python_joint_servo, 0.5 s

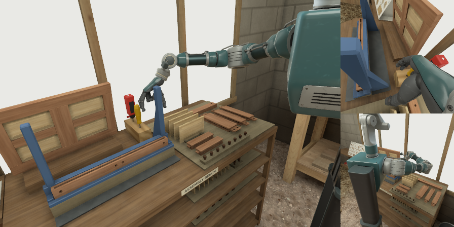R joints 65 41 -66 80 84 -60 8, 622 -98 206, -24 23 -94, 86 50 -9, 84, tips 15 -3 124, 24 97 126, 6 96 125, -10 40 66, -21 39 59. Torso joints 791. Base. Camera 132 591 567, 46 -78 -43, -88 -47 -8
arm.servo_j([1.138, 0.709, -1.157, 1.397, 1.474, -1.047, 0.146])
arm.gripper.move(0.084)
arm.move_thumb(0.015, -0.003, 0.124)
arm.move_index(0.024, 0.097, 0.126)
arm.move_middle(0.006, 0.096, 0.125)
arm.move_ring(-0.010, 0.040, 0.066)
arm.move_little(-0.021, 0.039, 0.059)
torso.move(0.791)
base.move(0.000, 0.000, 0.000)

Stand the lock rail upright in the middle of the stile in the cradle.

arm.servo_j([0.960, 0.977, -1.025, 1.388, 1.899, -1.218, -0.493])
arm.gripper.move(0.083)
arm.move_thumb(0.015, -0.002, 0.124)
arm.move_index(0.024, 0.097, 0.125)
arm.move_middle(0.006, 0.097, 0.125)
arm.move_ring(-0.010, 0.040, 0.065)
